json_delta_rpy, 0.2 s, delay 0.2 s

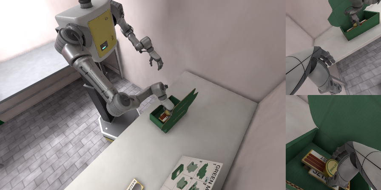R 607 -91 855, 1 -1 -100, 90 -43 1, 51, tips 13 14 134, 25 81 135, 7 82 135, -12 75 131. L 371 274 961, 0 0 -100, -97 26 0, 69, tips 12 -8 134, 25 -93 135, 7 -94 136, -11 -94 131. Base. Camera 655 -650 1723, -27 58 -77, 93 37 -5

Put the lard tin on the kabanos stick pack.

{"right": {"grip": 0.59, "thumb": {"thumb_x": -1.3, "thumb_y": -4.6, "thumb_z": 0.0}, "index": {"index_x": 0.2, "index_y": 5.5, "index_z": 0.1}, "middle": {"middle_x": 0.0, "middle_y": 5.3, "middle_z": 0.1}, "ring": {"ring_x": 0.0, "ring_y": 4.0, "ring_z": 0.0}}}
